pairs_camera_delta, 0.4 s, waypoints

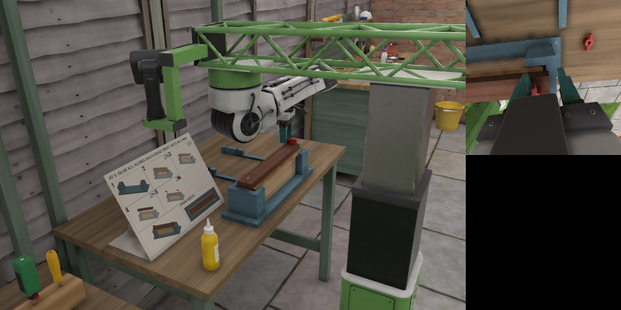R 227 -73 1767, 5 92 39, 45 -37 81, 50. Base. Camera 800, -4 -92 -39

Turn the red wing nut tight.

position x=+25 y=-9 z=+18 rotation rx=-0.3 ry=-12.3 rz=-5.1 grip=-1 | base forward=+0 left=+0 turn_left=+0.0
